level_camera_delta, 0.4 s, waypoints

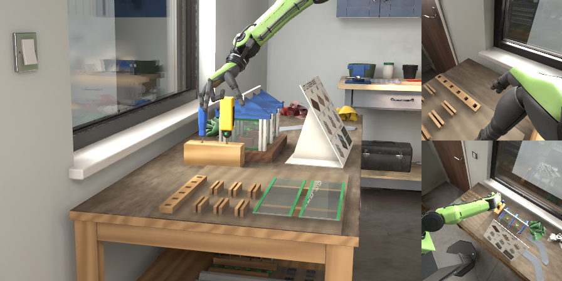R 39 229 1724, 15 86 -49, -99 11 -10, 96, tips 15 -9 124, 24 102 126, 7 102 126, -10 40 66. Base. Camera 451, 0 19 98, 100 0 0

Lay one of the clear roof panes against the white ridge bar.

R543553395496518511500t500500501i500500500m500500500r500500500 B500500500
